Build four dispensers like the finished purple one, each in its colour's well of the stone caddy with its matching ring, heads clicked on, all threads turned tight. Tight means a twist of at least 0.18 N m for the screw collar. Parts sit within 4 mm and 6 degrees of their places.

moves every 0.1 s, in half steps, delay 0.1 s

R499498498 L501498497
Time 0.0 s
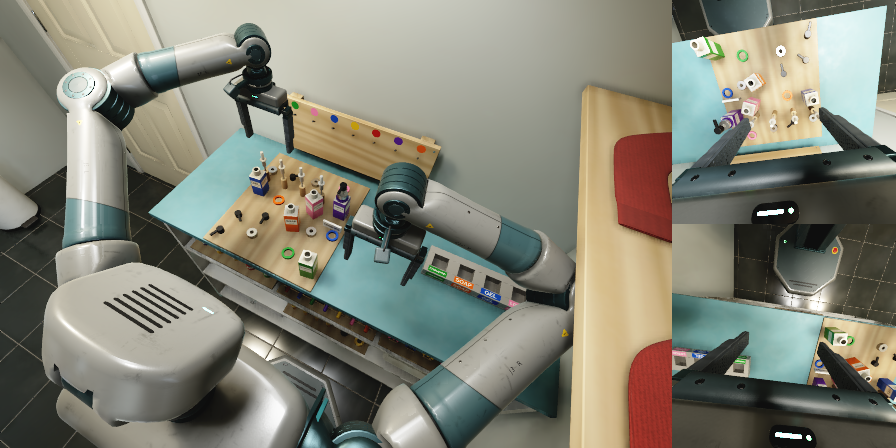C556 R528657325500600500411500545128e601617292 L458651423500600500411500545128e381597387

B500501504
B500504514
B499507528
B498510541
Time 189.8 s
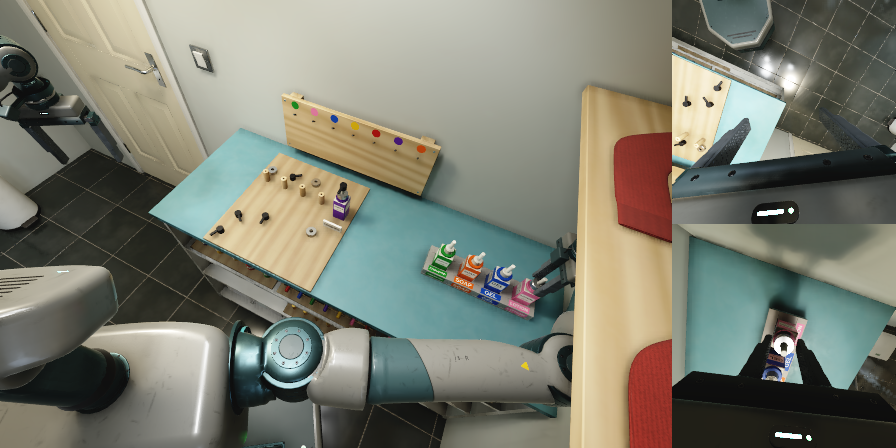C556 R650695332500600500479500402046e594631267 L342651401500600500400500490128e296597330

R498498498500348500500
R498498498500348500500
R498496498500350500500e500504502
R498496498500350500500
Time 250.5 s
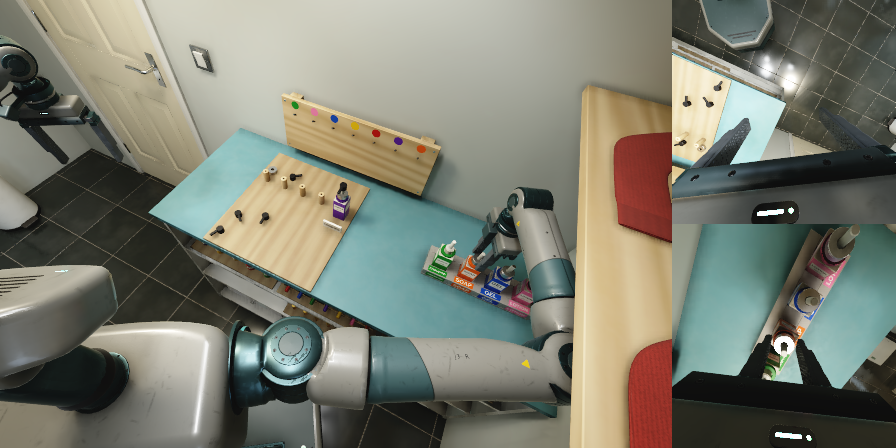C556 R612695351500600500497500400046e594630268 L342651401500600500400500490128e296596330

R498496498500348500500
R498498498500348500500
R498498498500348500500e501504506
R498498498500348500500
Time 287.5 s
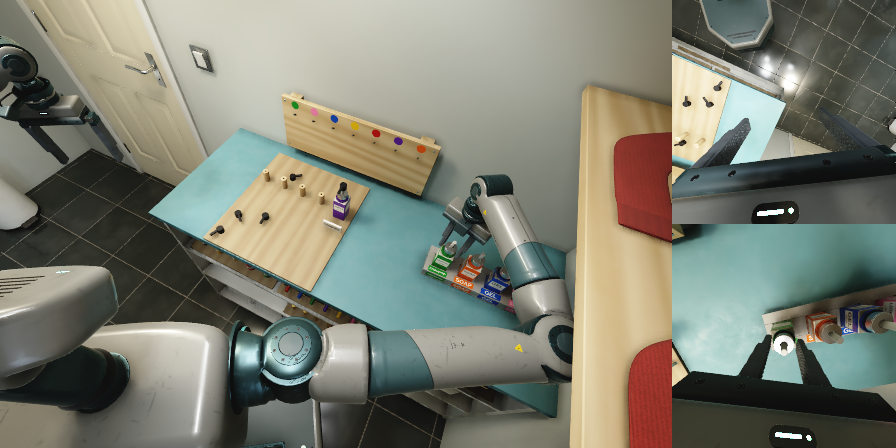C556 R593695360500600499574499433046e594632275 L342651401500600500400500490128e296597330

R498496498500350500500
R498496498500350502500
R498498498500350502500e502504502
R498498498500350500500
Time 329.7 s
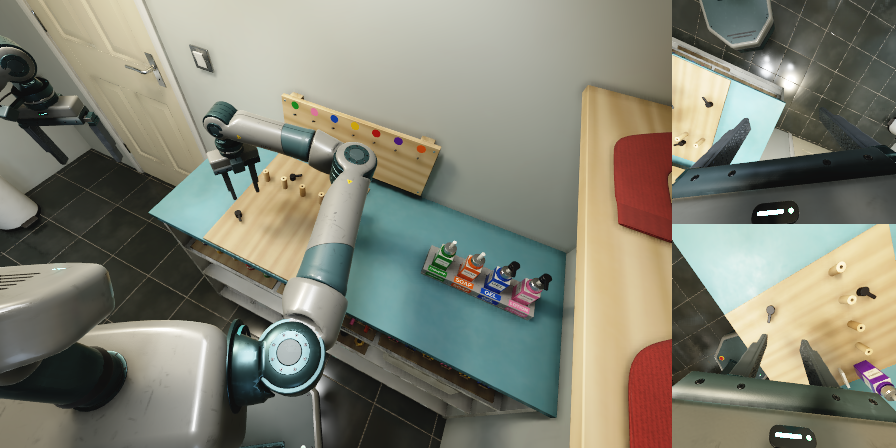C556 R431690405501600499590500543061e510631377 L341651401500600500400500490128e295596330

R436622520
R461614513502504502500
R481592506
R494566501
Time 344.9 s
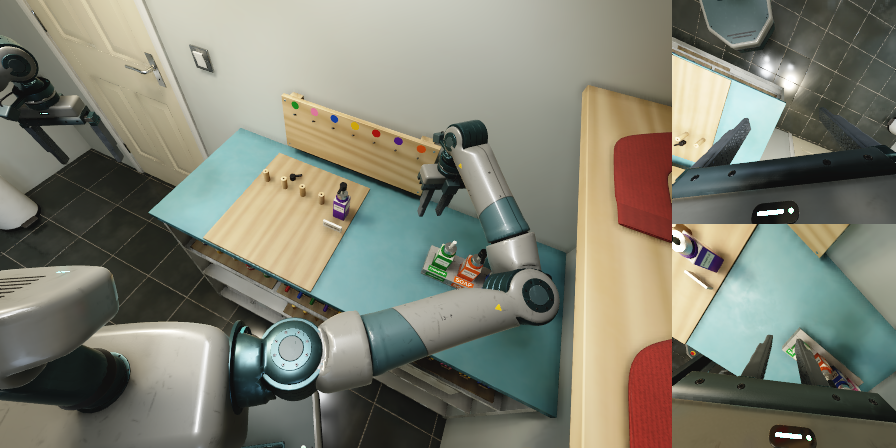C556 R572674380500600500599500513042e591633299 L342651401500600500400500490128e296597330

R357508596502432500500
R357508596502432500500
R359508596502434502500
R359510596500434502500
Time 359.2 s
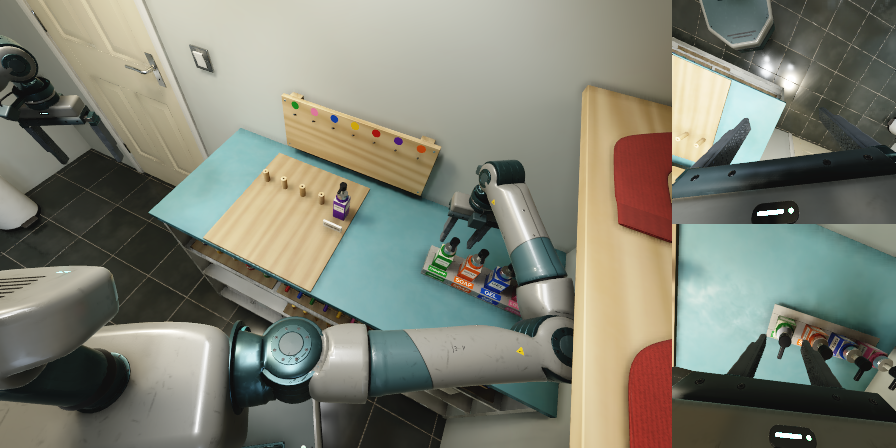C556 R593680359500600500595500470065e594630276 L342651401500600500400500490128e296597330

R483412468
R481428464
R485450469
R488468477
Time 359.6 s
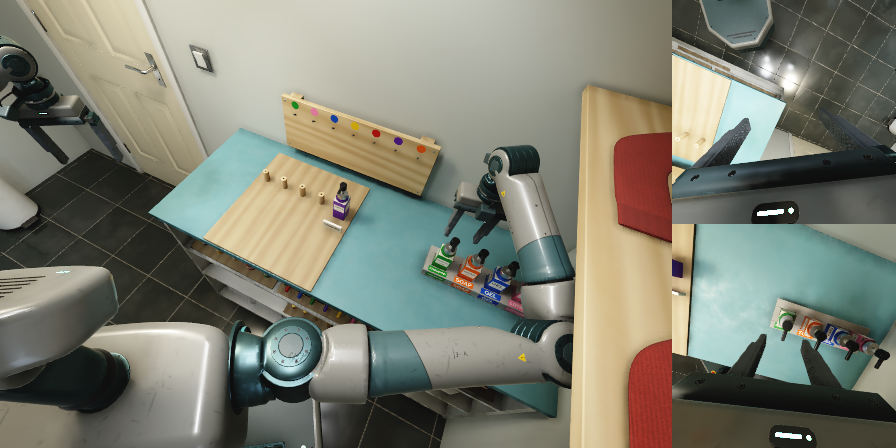C556 R591669355500600500595500470065e594630275 L342651401500600500400500490128e296597330

hold
hold
hold
hold
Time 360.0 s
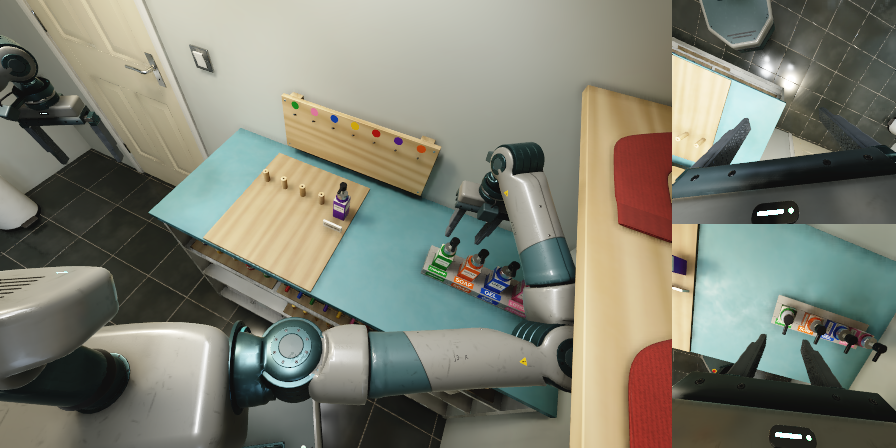C556 R590666353500600500595500470065e594630274 L342651401500600500400500490128e296597330

hold
hold
hold
hold
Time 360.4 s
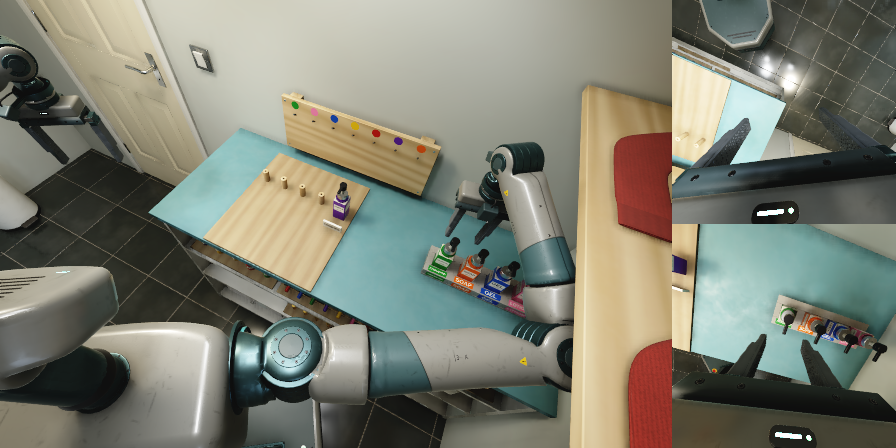C556 R590666353500600500595500470065e594630274 L342651401500600500400500490128e296597330

hold
hold
hold
hold
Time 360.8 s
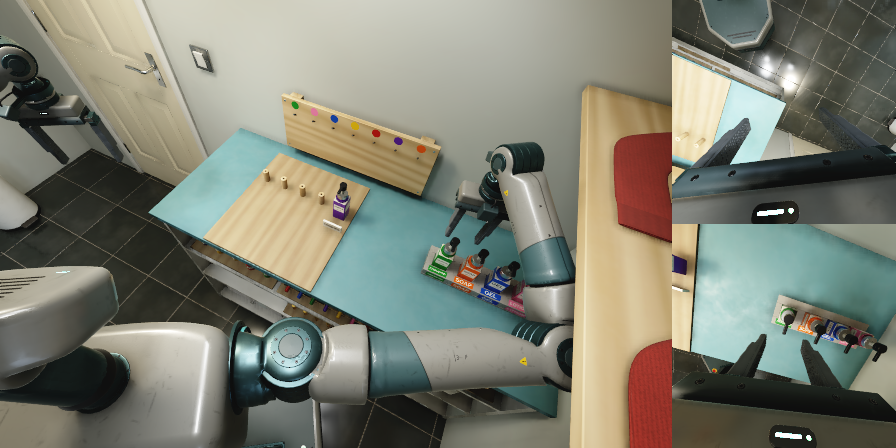C556 R590666353500600500595500470065e594630274 L342651401500600500400500490128e296597330

done
